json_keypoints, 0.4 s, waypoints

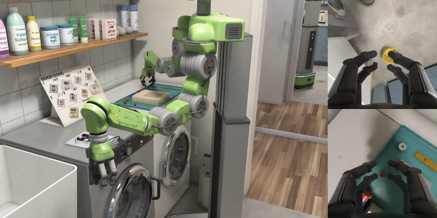R 261 -883 911, 5 -49 -87, -99 -12 1, 23, tips 18 -19 147, 18 19 146, -18 19 146, -18 -19 146. L 450 512 950, -5 6 -100, -55 83 8, 24, tips 18 20 147, 18 -20 147, -18 -20 146, -18 20 146. Base. Camera 321 1528 1573, -7 -94 -34, -100 7 0
{"right": {"points": [254.7, -824.4, 1015.0, 282.4, -880.5, 910.4, 240.0, -885.6, 910.6], "thumb": [18.4, -19.5, 146.5], "index": [18.4, 19.3, 146.3], "middle": [-18.4, 19.2, 146.3], "ring": [-18.4, -19.2, 146.3]}, "left": {"points": [455.7, 503.7, 1070.0, 438.0, 529.7, 952.1, 462.2, 493.3, 948.6], "thumb": [18.4, 19.9, 146.5], "index": [18.4, -20.0, 146.5], "middle": [-18.4, -19.8, 146.4], "ring": [-18.4, 19.8, 146.4]}, "base": [0.0, 0.0, 0.000]}

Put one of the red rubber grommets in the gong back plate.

{"right": {"points": [255.7, -820.5, 979.7, 284.0, -877.6, 875.8, 241.9, -882.7, 875.8], "thumb": [18.4, -19.5, 146.2], "index": [18.4, 19.5, 146.4], "middle": [-18.4, 19.5, 146.4], "ring": [-18.4, -19.9, 146.4]}, "left": {"points": [455.7, 504.2, 1069.9, 438.2, 529.8, 952.0, 462.1, 493.8, 948.6], "thumb": [18.4, 19.7, 146.5], "index": [18.4, -19.6, 146.6], "middle": [-18.4, -19.6, 146.6], "ring": [-18.4, 19.6, 146.6]}, "base": [-0.1, -0.1, 0.000]}
